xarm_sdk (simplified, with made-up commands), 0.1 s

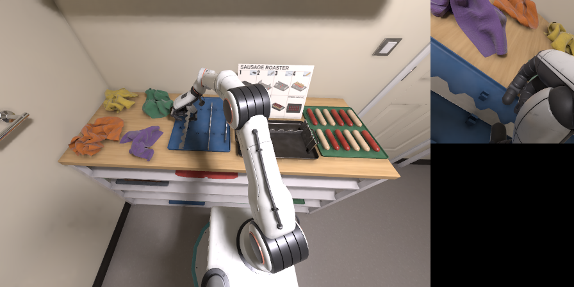R 659 371 892, -1 0 -100, -1 100 0, 19, tips 24 38 155, 24 95 157, 9 62 105, -14 57 94, -30 55 85. Base. Head 3 53. Camera 16 162 1535, 60 3 -80, 5 -100 0
arm.set_servo_cartesian([659.3, 370.5, 891.5, 180.0, -0.4, -179.3])
arm.set_gripper_position(121)
arm.move_thumb(23.6, 37.7, 154.8)
arm.move_index(24.0, 95.1, 156.7)
arm.move_middle(8.9, 61.7, 105.4)
arm.move_ring(-13.7, 57.0, 93.9)
arm.move_little(-29.9, 55.1, 84.8)
base.move(0.0, 0.0, 0.0)
head.move(2.9, 53.1)

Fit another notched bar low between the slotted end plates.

arm.set_servo_cartesian([655.3, 371.2, 871.2, 179.9, -0.3, -179.3])
arm.set_gripper_position(120)
arm.move_thumb(23.5, 37.9, 154.8)
arm.move_index(23.7, 94.9, 156.7)
arm.move_middle(8.4, 61.5, 105.7)
arm.move_little(-30.2, 54.9, 84.1)
base.move(0.0, -0.2, 0.0)
